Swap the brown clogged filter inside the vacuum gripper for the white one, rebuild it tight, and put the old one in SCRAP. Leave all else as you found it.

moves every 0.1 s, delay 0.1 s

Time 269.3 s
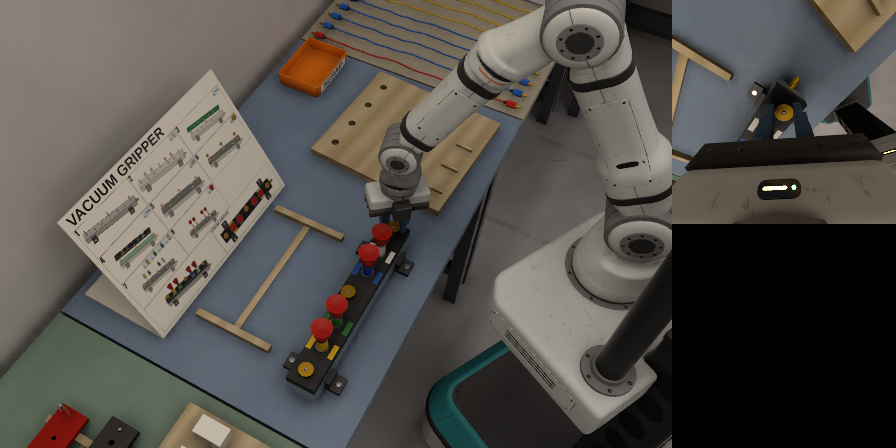C554 R524774449500600500592500539025e575639435

R501500499500443500500
R501500499500443500500
R501500499500442500500
R501500499500442500500
R501500499500442500500
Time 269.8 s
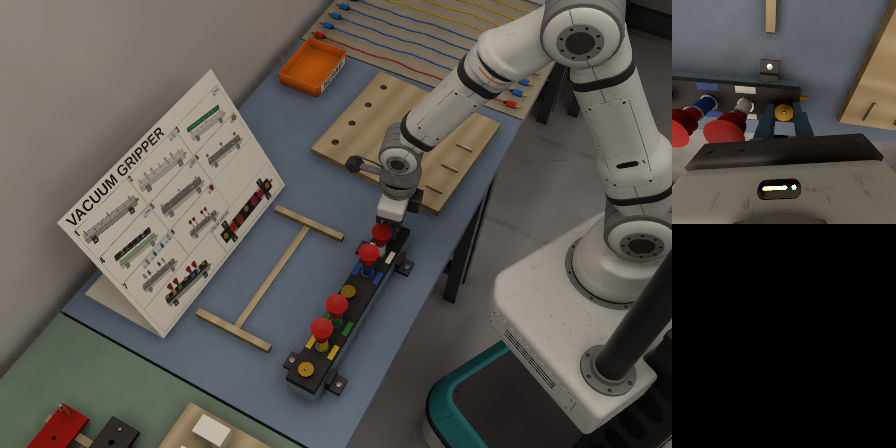C554 R524774449500600500512500599025e575639435

R501500499500443500500
R501500499500443500500
R501500499500442500500
R501500499500442500500
R501500499500442500500
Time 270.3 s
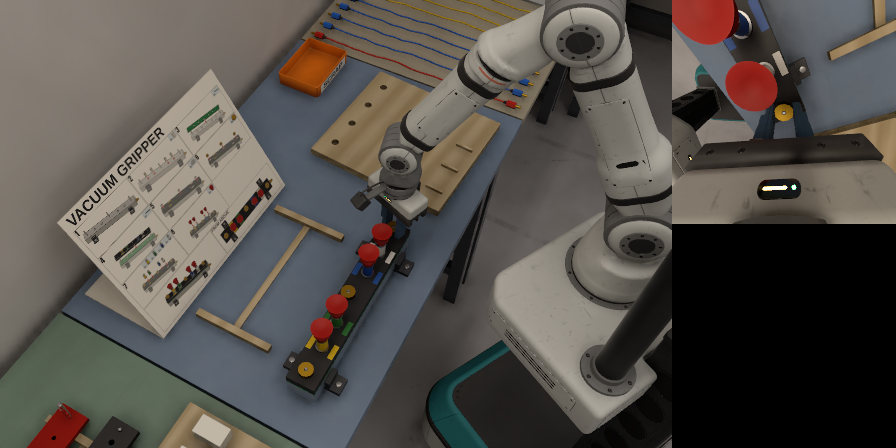C554 R524774449500600500420500560025e575639435

R501500499500443500500
R501500499500443500500
R501500499500442500500
R501500499500442500500
R501500499500442500500
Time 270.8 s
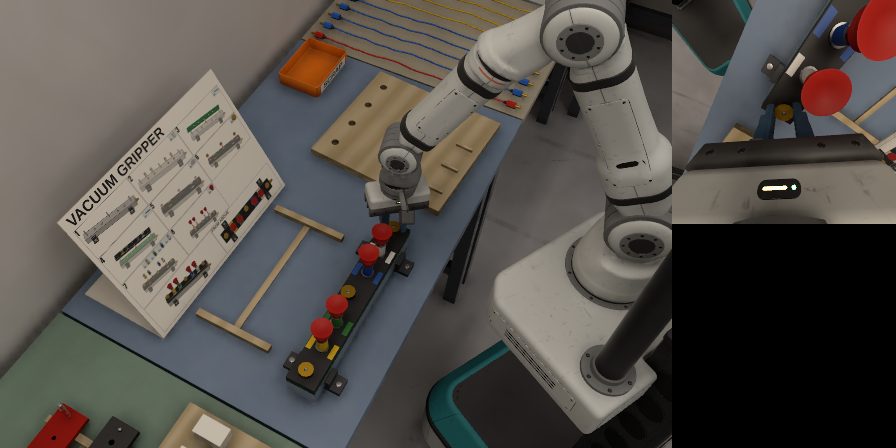C554 R524774449500600500408500461025e575639435

R501500499500442500500
R501500499500446500500
R501500499500466500500
R501500499500487500500
hold
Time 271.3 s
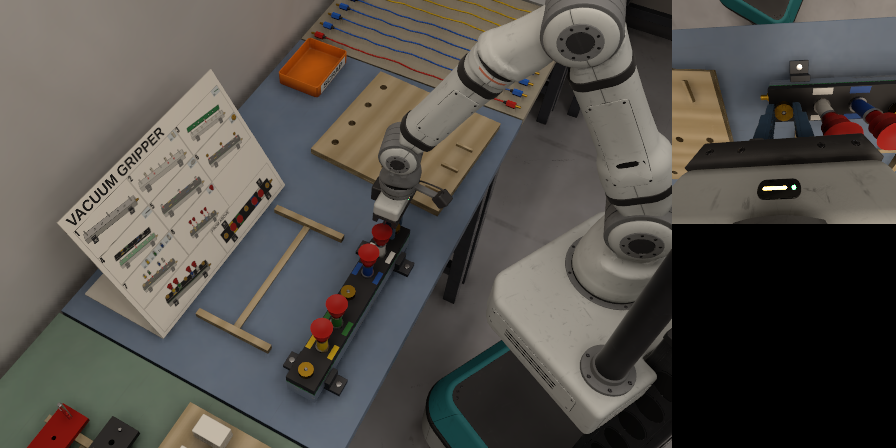C554 R524774449500600500457500410025e575639435

hold
R500500500500500500500
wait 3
R500500500500500500510
R500500500500500500508
hold
hold
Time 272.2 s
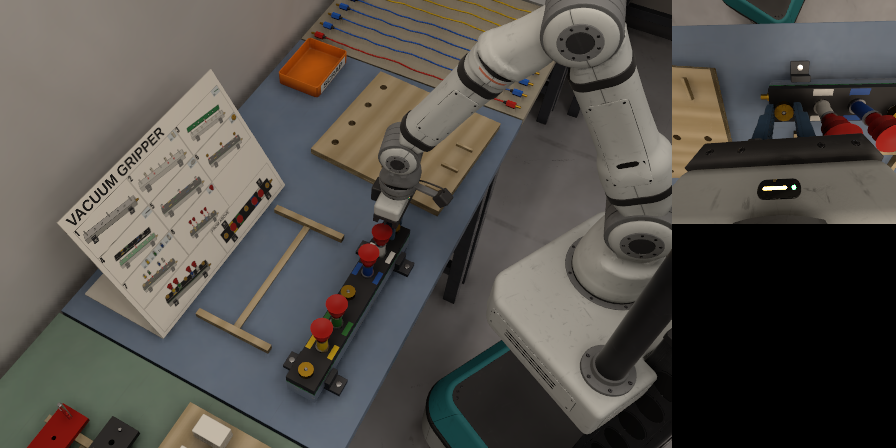C554 R524774449500600500458500409033e575639435

R500499500500502500500
R501500499500519500500
R501500499500541500500
R501500499500554500500
R500500500500558500500
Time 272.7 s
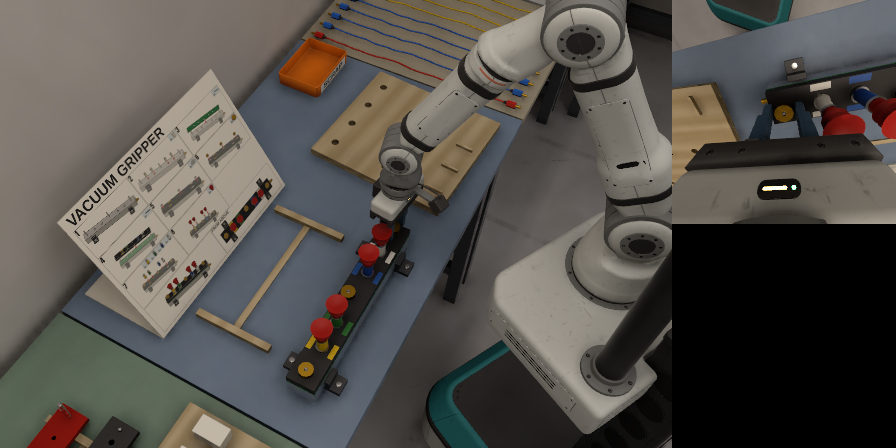C554 R524774449500600500427500432033e575639435

R500500500500558500500
R500500500500558500500
R500500500500557500500
R500499500500557500500
R500499500500558500500
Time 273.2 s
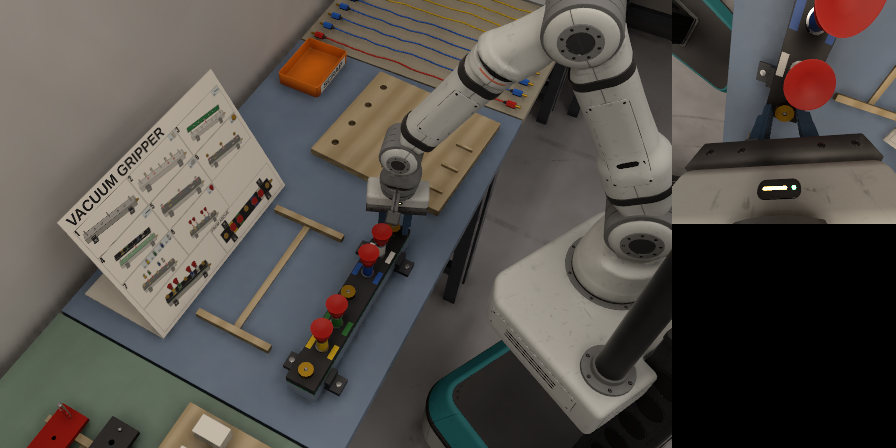C554 R524774449500600500404500530033e575639435

R500500500500558500500
R500500500500557500500
R500500500500557500500
R500500500500558500500
R500500500500558500500
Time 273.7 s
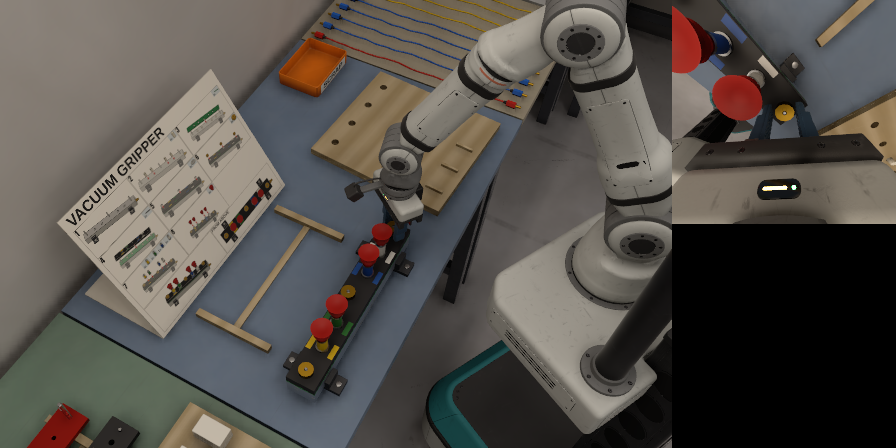C554 R524774449500600500478500598033e575639435

R500500500500557500500
R500500500500557500500
R501500500500558500500
R500500500500558500500
R500500500500558501500
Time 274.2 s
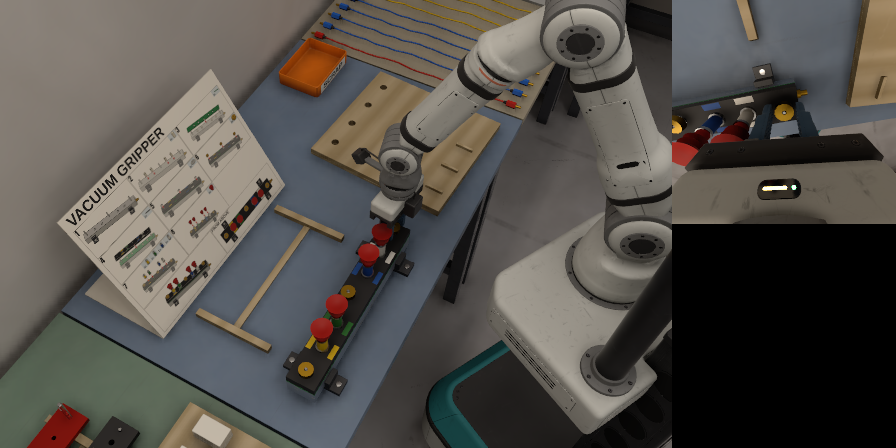C554 R524774449500600500574500568033e575639435

R500500500500557501500
R501499500500557500500
R500499500499558500500
R500500500500558500500
R500500500500557500500
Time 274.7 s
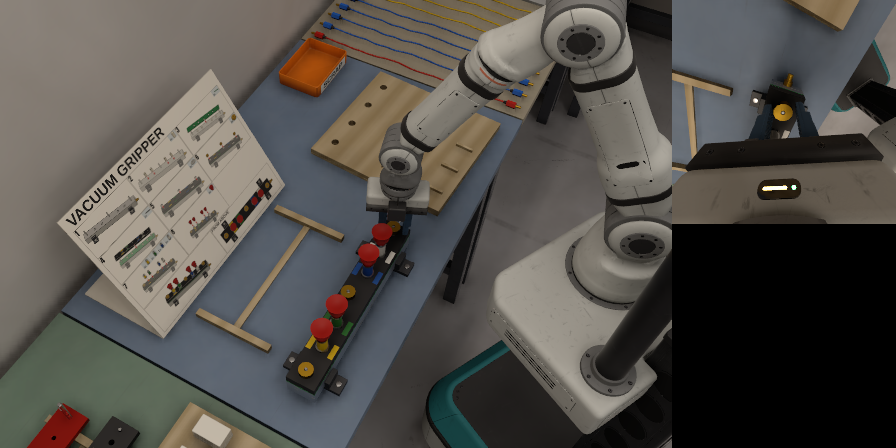C554 R524774449500600500595500470033e575639435

R500500500500557500500
R500500500500556501500
R500500500500539500500
R500499499500517500500
hold
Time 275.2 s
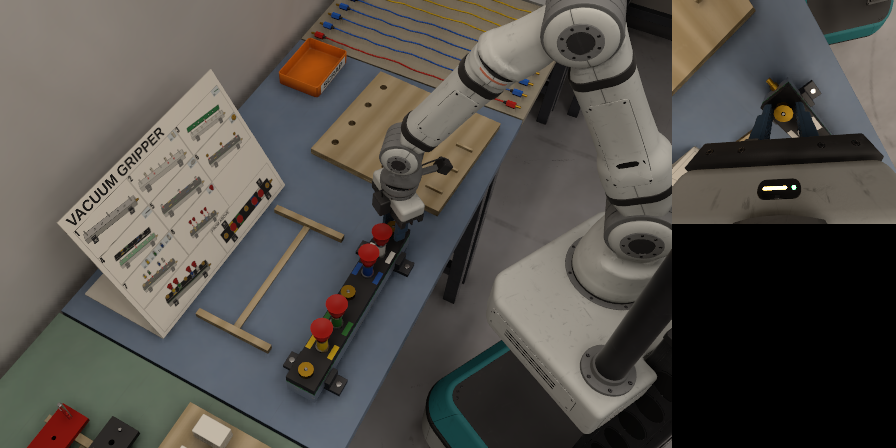C554 R524774449500600500539500408033e575639435

R500500500500500500489
hold
hold
hold
hold
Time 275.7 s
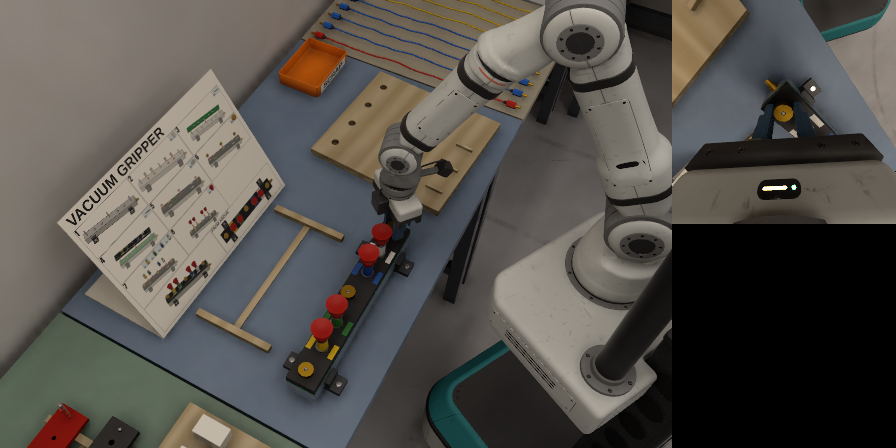C554 R524774449500600500538500408025e575639435

hold
R501500499500498500500
R501500499500481500500
R501500499500459500500
R501500499500446500500
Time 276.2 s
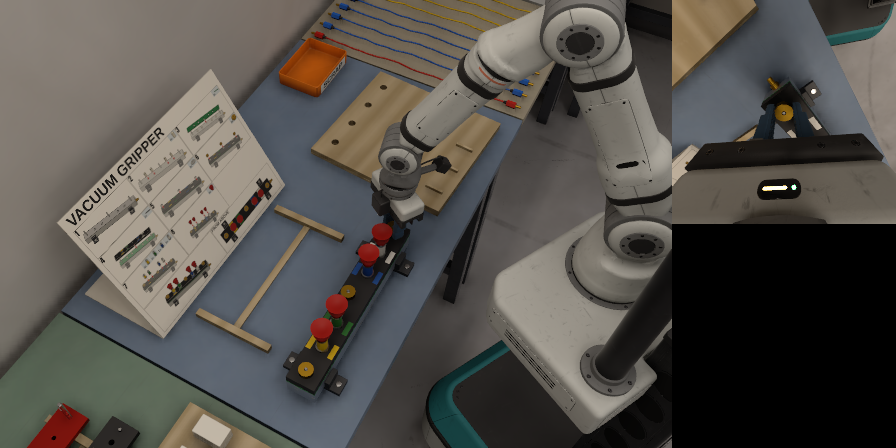C554 R524774449500600500562500422025e575639435

R501500499500442500500
R501500499500441500500
R501500499500442500500
R501500499500442500500
R501500499500442500500
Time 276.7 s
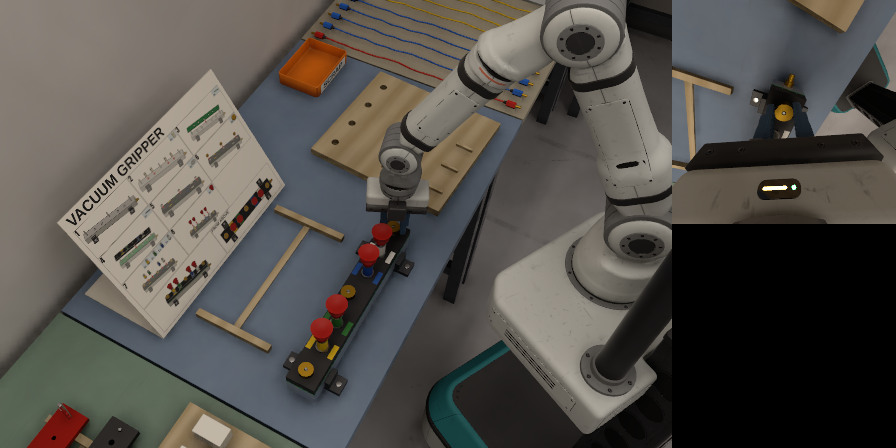C554 R524774449500600500599500514025e575639435

R501500499500441500500
R501500499500441500500
R501500499500442500500
R501500499500442500500
R501500499500441500500
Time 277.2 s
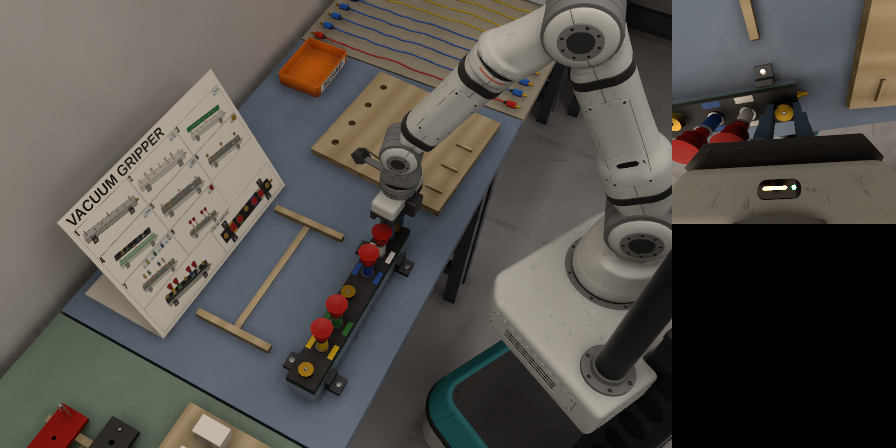C554 R524774449500600500537500593025e575639435

R501500499500441500500
R501500499500442500500
R501500499500442500500
R501500499501442500500
R501500499501441500500
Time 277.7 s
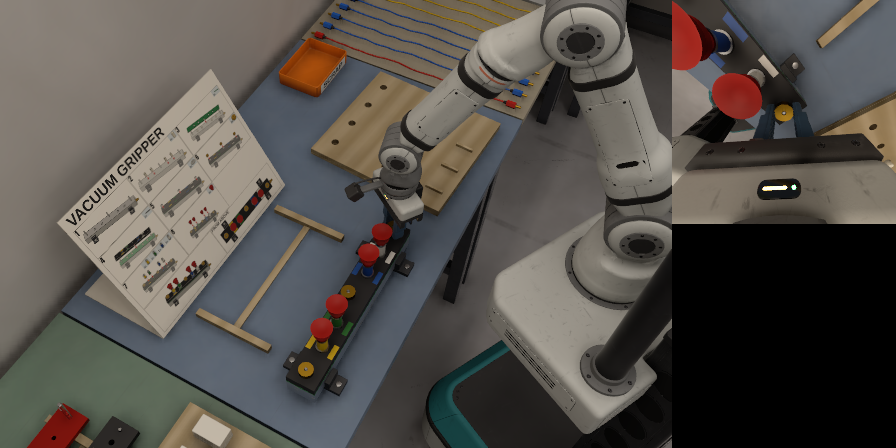C554 R524774449500600500438500579025e575639435

R501500499500441500500
R501499499500442500500
R501500499500442500500
R501500499500441500500
R501500499500441500500
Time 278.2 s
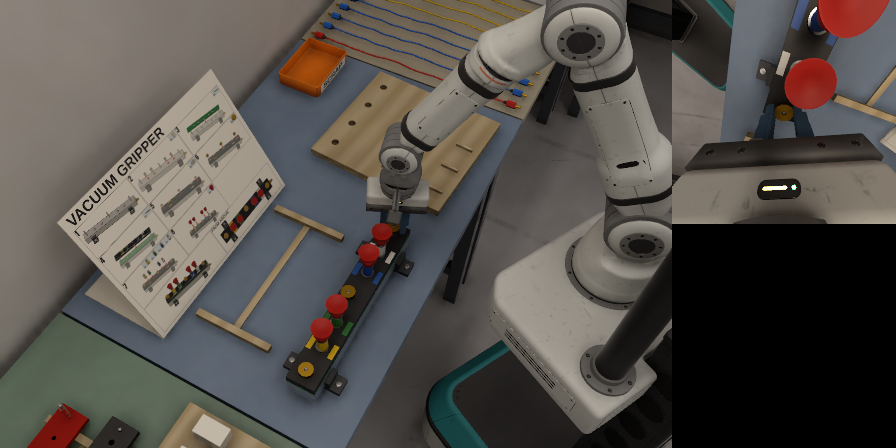C554 R524774449500600500401500486025e575639435

R501500499500442500500
R501500499500442500500
R501499499500443500500
R501500499500460500500
hold
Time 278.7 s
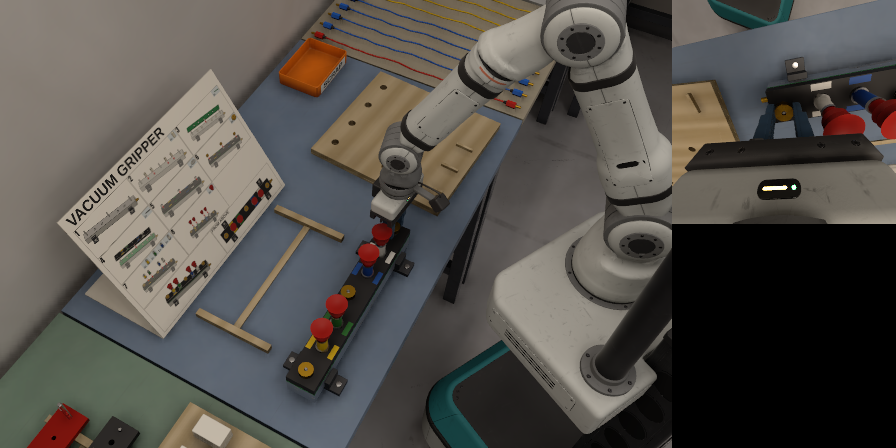C554 R524774449500600500454499411025e575639435

R501500499500496500500
hold
R501500499500499500510
R501500499500500500508
hold
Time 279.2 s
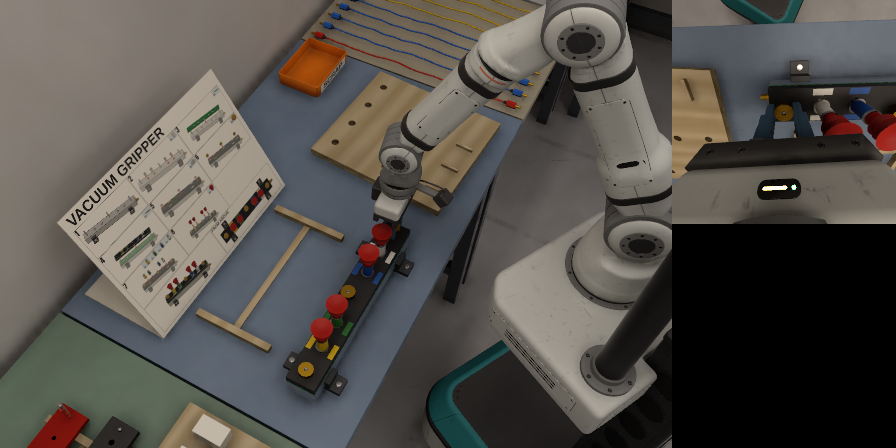C554 R524774449500600500457499410027e575639435

hold
R500499500500501500500
R500499500500518500500
R500500500500539500500
R500500500500552500500
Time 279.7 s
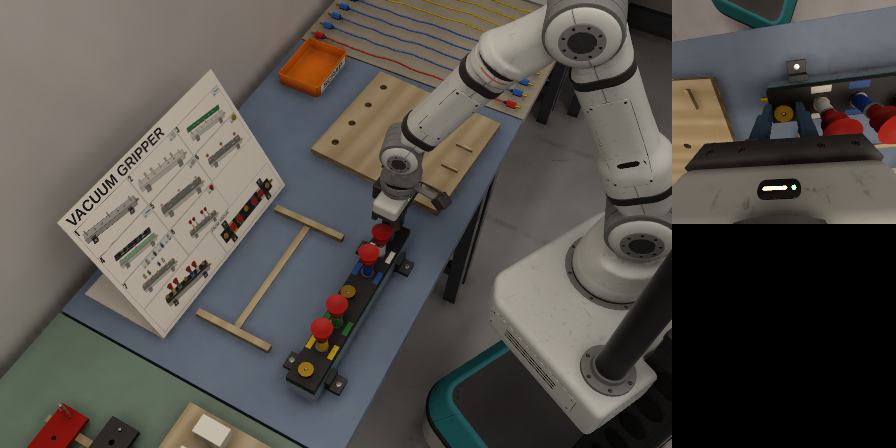C554 R524773449500600500434500425033e576639435

R500500500500555500500
R500500500500556500500
R500500500500556500500
R500500500500556500500
R500499500500556500500
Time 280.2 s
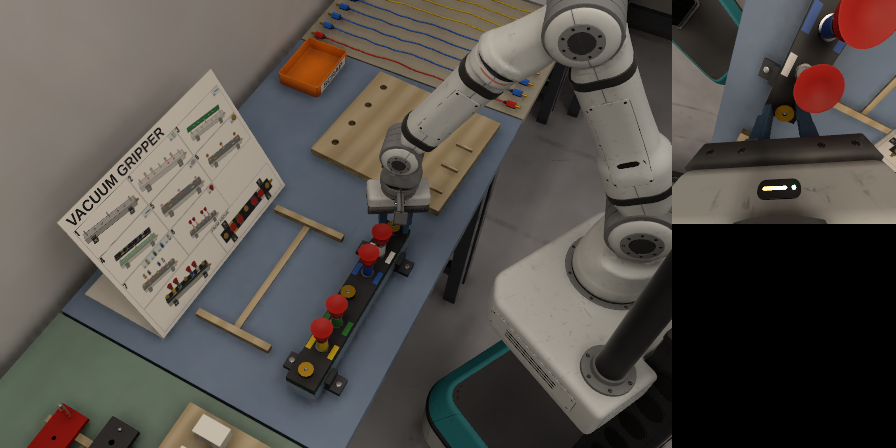C554 R524774449500600500401500516033e575639435

R500499500500556500500
R500500500500556500500
R500500500499555500500
R500500500499555500500
R500500500500556500500
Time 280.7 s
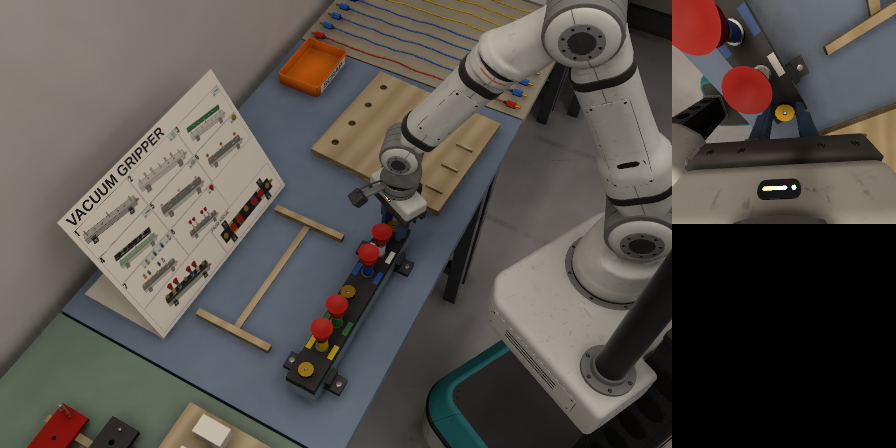C554 R524773449500600500461500592033e575639435

R500500500500556500500
R500500500500556500500
R501500500500556500500
R500500500500556500500
R500500500500555500500
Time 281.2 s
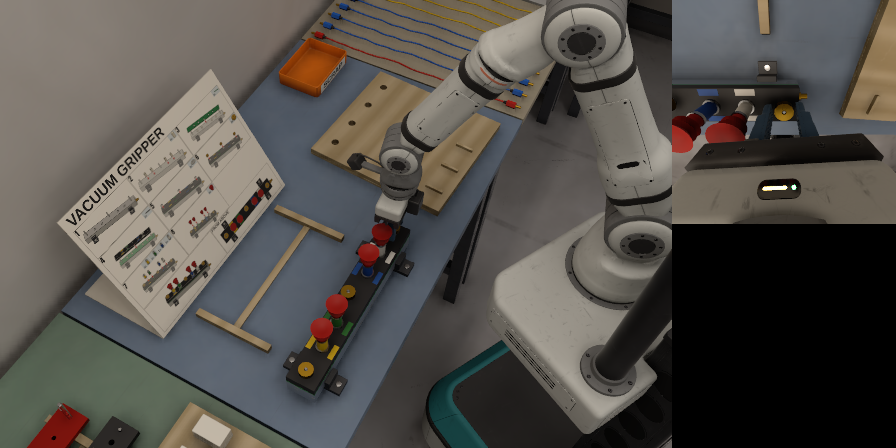C554 R524774449500600500558500581033e575639435

R500500500499555500500
R500499500500556500500
R500499500500556500500
R500500500500556500500
R500500500500556501500
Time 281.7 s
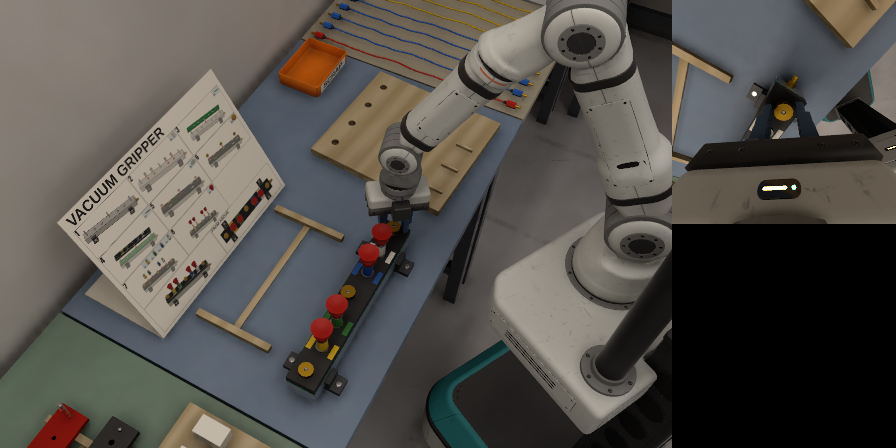C554 R524774449500600500600500494033e575639435

R500500500500554500500
R501500499500537500500
R500500500500516500500
hold
R500499500500500500467
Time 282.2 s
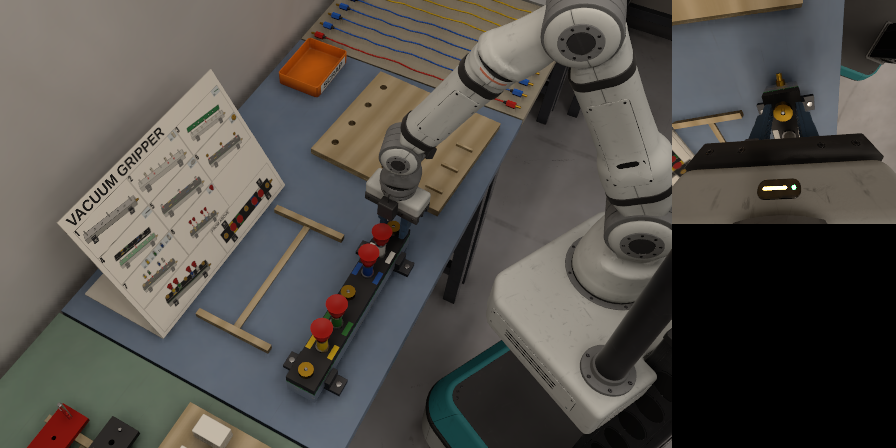C554 R524774449500600500582500443033e575639435

hold
hold
hold
hold
hold
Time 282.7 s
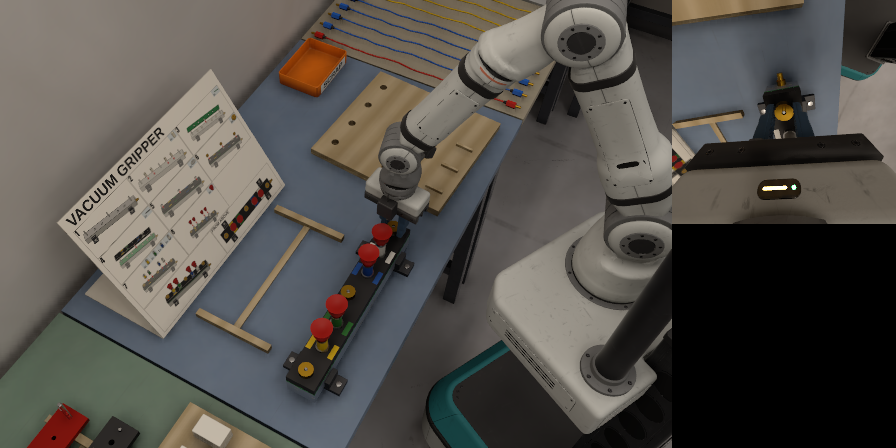C554 R524773449500600500582500443025e575639435

R501500500500499500500
R501500500500483500500
R501500499500463500500
R501500499500451500500
R501500499500448500500
R501500499500448500500
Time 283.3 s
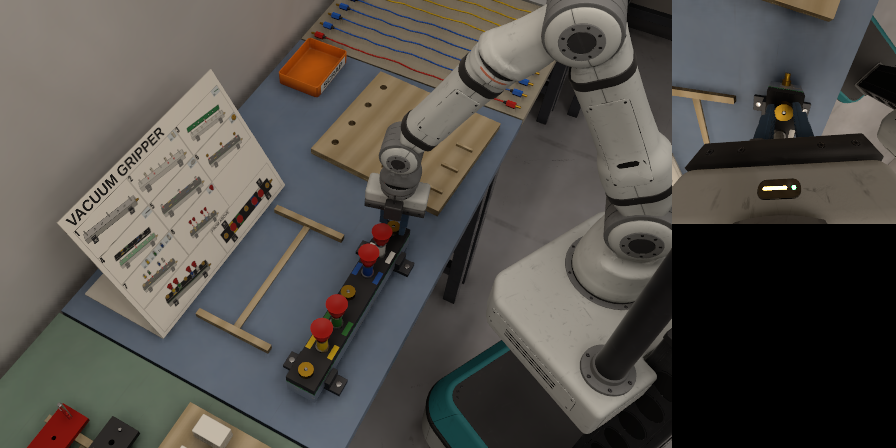C554 R524773449500600500600500503024e576639435

R501500499500448500500
R501500499500447500500
R501500499500447500500
R501500499500448500500
R501500499500448500500
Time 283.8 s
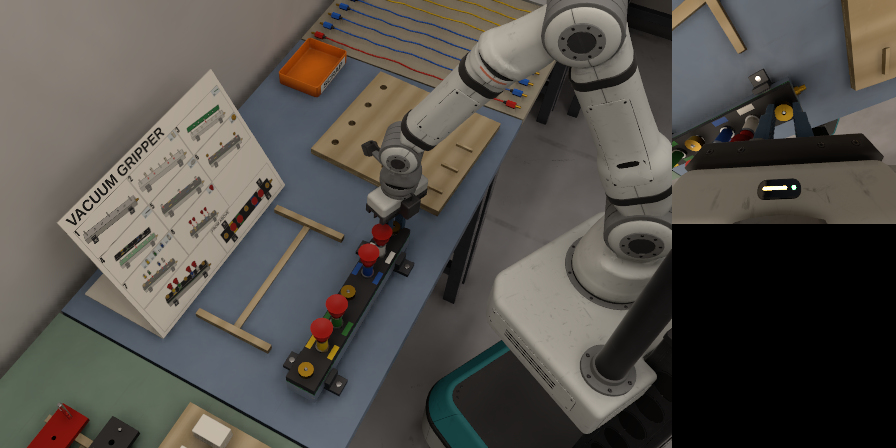C554 R524773449500600500564500577024e576639435

R501500499500447500500
R501500499501447500500
R501500499501448500500
R501500499500448500500
R501500499500447499500
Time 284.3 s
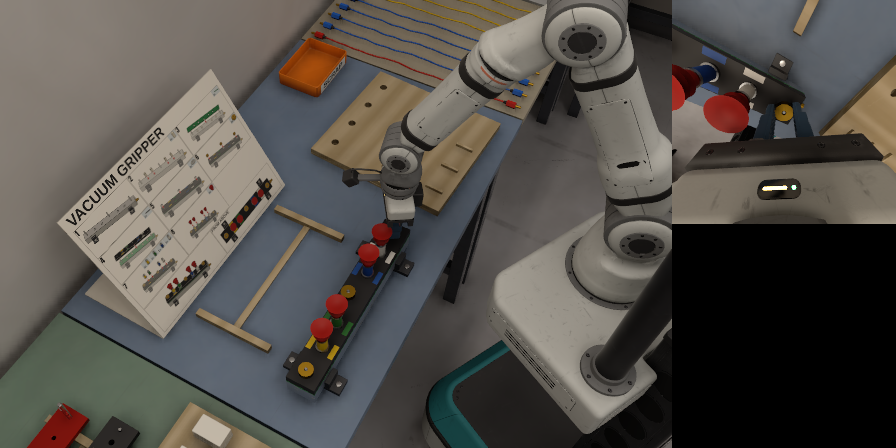C554 R524773449500600500475500597024e576639435

R501500499500447500500
R501500499500448500500
R501500499500448500500
R501500499501450500500
R501500499501454500500
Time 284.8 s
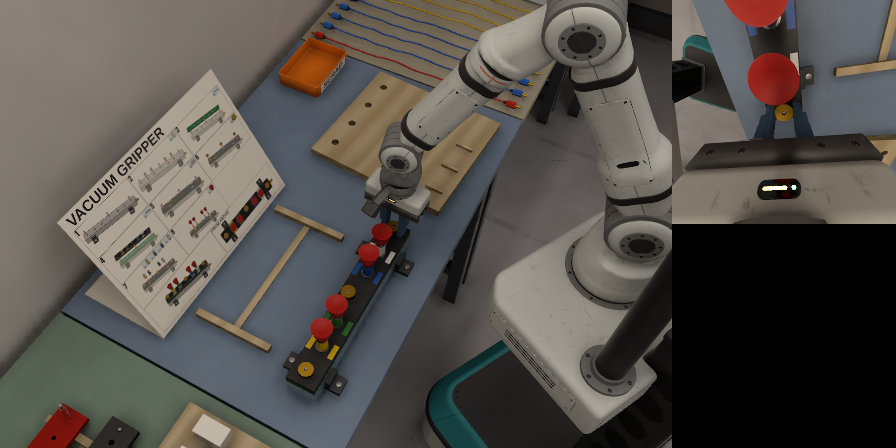C554 R524773449500600499407500536024e576639435

R501499499500456500500
R501499499500457500500
R501499499500457500500
R501499499500457500500
R501498499500457500500
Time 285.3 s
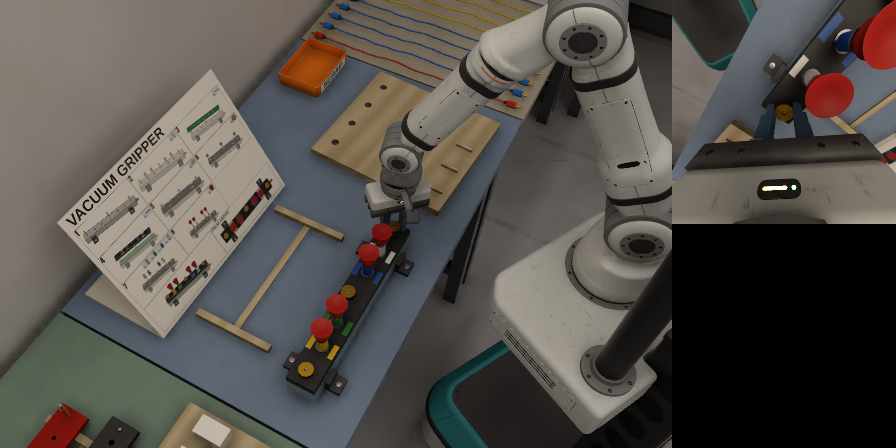C554 R524773449500600500409500459024e576638435

R501498500500458500500
R501499500500471499500
R500500499500487499500
R500500499500497500500
hold
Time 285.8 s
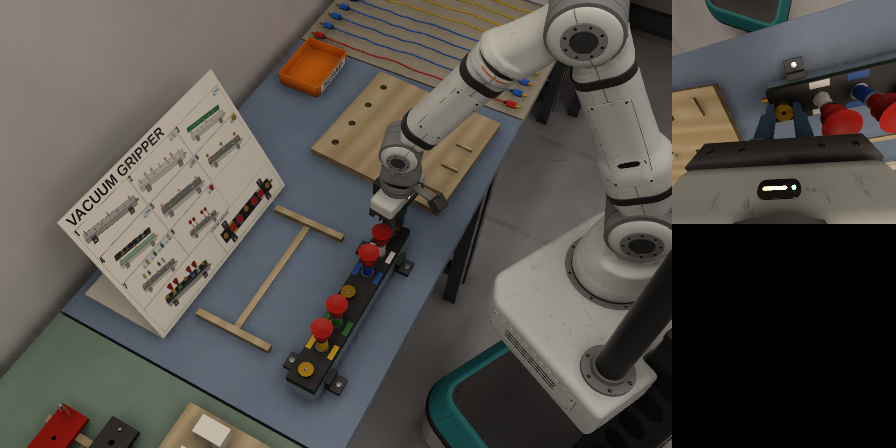C554 R524773449500600500440500420024e576638435

R501499500
R501495500
R501489500500501500500
R501481500500507500500
R501475502500514500500
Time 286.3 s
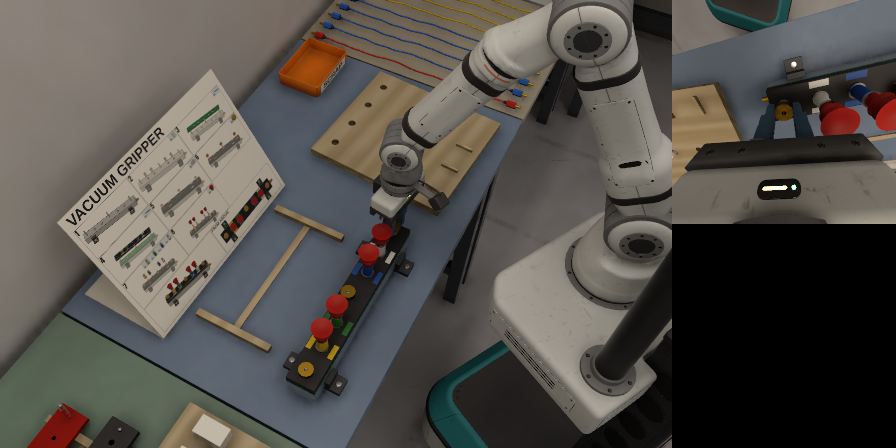C554 R524770449500600500439500421024e579636434

R504474512500528500500
R508477523500542500500
R513488536500549500500
R518500546500550500500
R520507551500550500500
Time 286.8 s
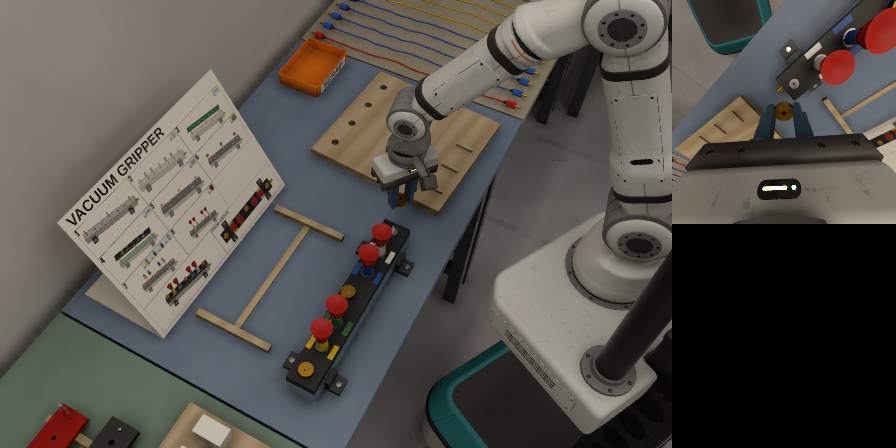C554 R529760460500600500403499474024e588634437

R520509552500549499500
R521510551501548499500
R521510551501548499500
R520509552501549500500
R520509552501549500500
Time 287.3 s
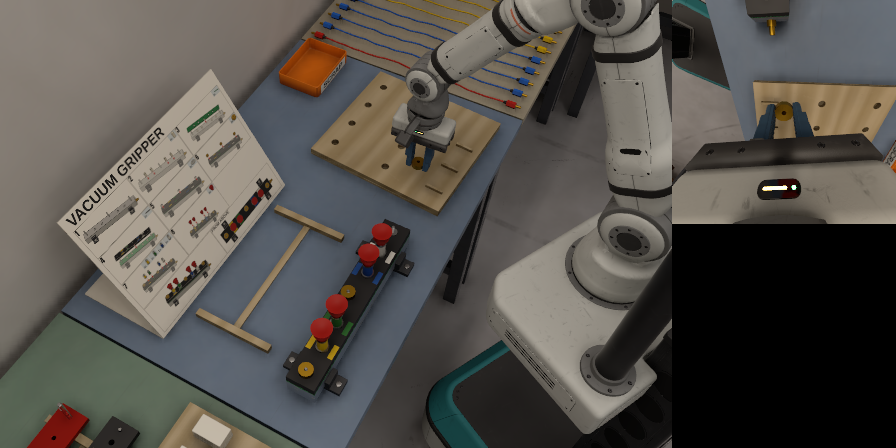C554 R539764487500600499420500559024e588637451

R520510552500548500500
R520510552500548499500
R520513550501549499500
R519517546501551499500
R514525536501549500500
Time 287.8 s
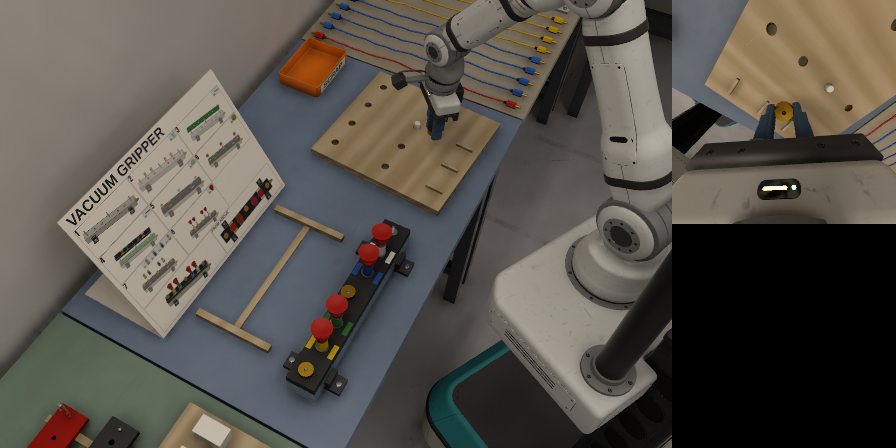C554 R550770514500600499496501600024e588644467

R509532523500545500500
R504530511501534500500
R501522503501520500500
R500514500500509500500
R500511500
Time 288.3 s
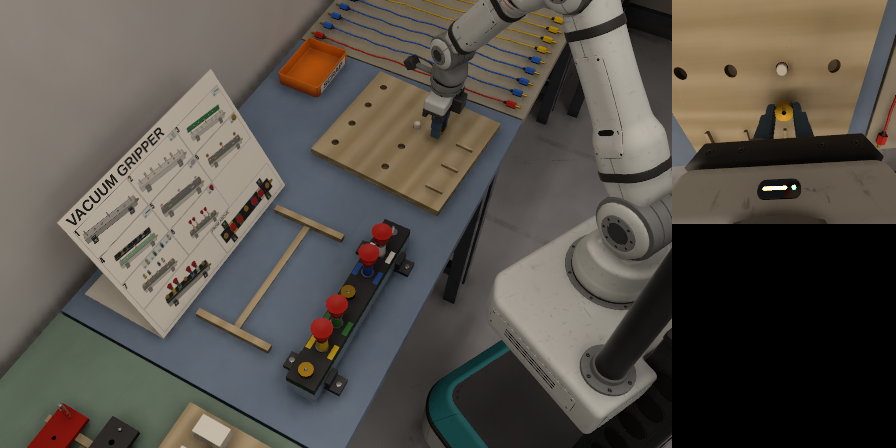C554 R553784522500600500554500584024e585651477

R500506500
hold
hold
R500500500500500500500
hold
hold
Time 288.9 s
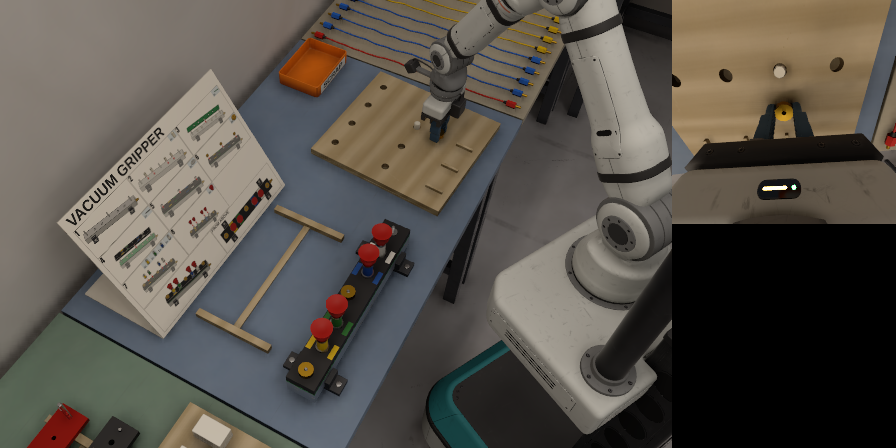C554 R553785523500600500556500583024e584652477

R500500500
R500500500500500500510
hold
hold
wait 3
R500495500
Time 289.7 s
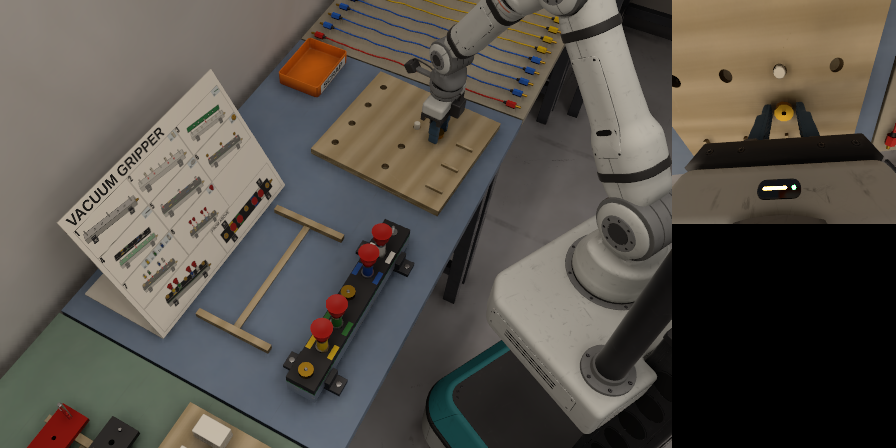C554 R553785523500600500556500583034e584652477

R500488499
R499474495500506500500
R495464489500512500500
R489464476500516500500
R483471464500518500500
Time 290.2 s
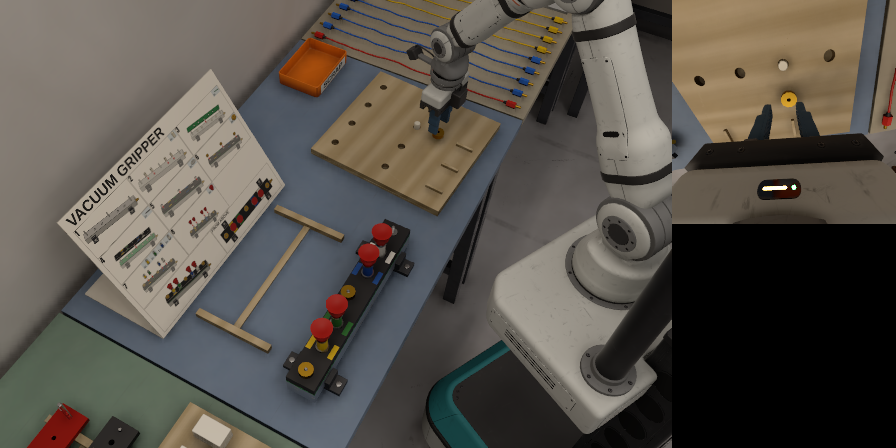C554 R551772517500600500567500574034e588644468

R478479456500518500500
R477484452500517500500
R477487451499517500500
R477487451499517500500
R476487451499517500500
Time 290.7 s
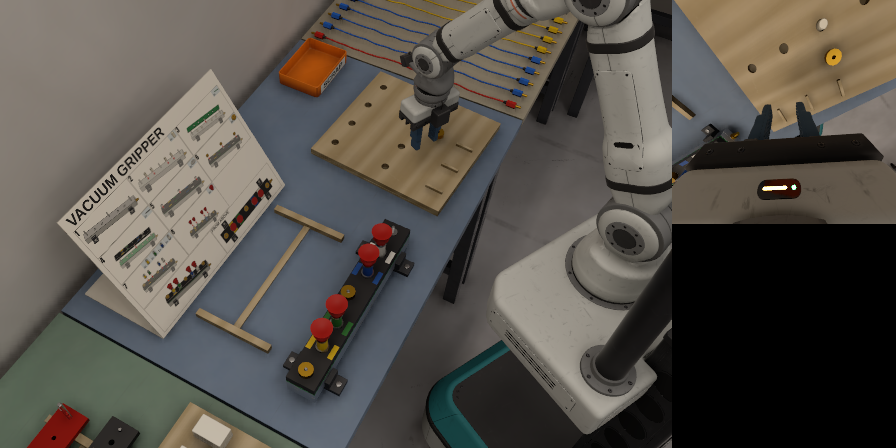C554 R539763493500600500587500549034e587637451

R477488451500517501500
R477488451500516501500
R477487451499516500500
R476487451499517500500
R475487451499517501500
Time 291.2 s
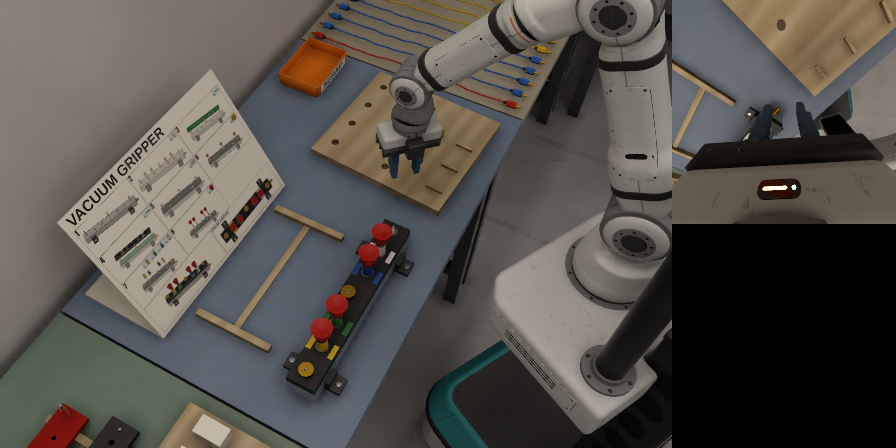C554 R527757467501600500598499521034e587634438

R476489451499517501500
R476490451499516500500
R475493451499516500500
R475496450500517500500
R475498449500517500500
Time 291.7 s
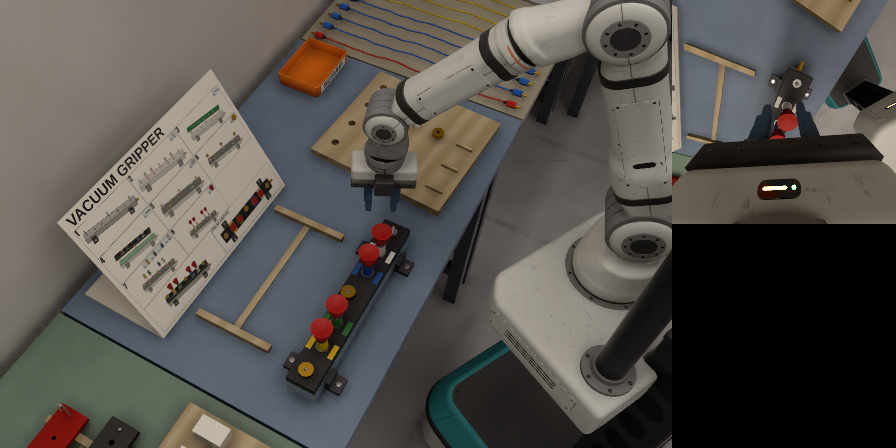C554 R515752441501600501600500490034e584634429

R475500449499517501500
R475501450499517501500
R476500450499517501500
R475500449499516500500
R475500449499516500500
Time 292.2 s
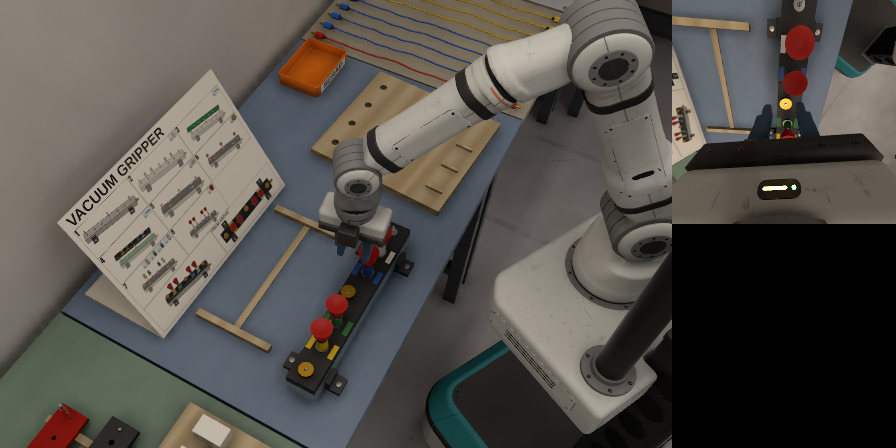C554 R502752414500600500592500460034e576637419

R475501450500517500500
R476501450500517501500
R476500450499517501500
R476500451499517500500
R477503454499516500500
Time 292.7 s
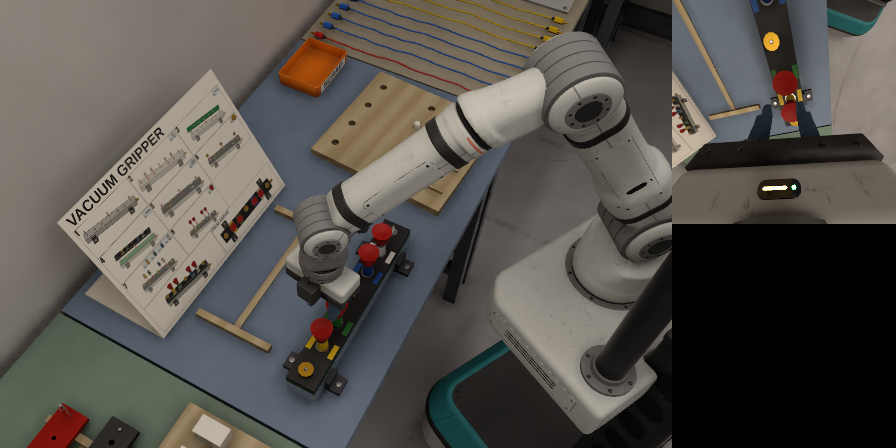C554 R489752388500600500575500434034e566645408

R480507459500515500500
R487510472500512501500
R494512486499508501500
R498508496499504501500
hold
